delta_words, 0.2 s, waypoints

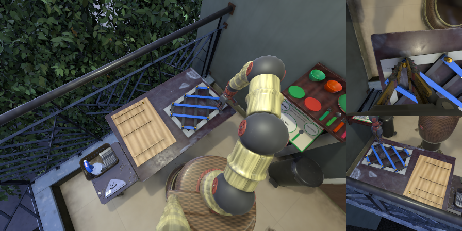R 376 1011 551, 0 100 0, -83 0 -56, 14. Base. Camera 1683, 0 90 43, 100 0 0

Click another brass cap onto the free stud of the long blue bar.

R up 1 away 1 tipaway 0 open 10 B500500500
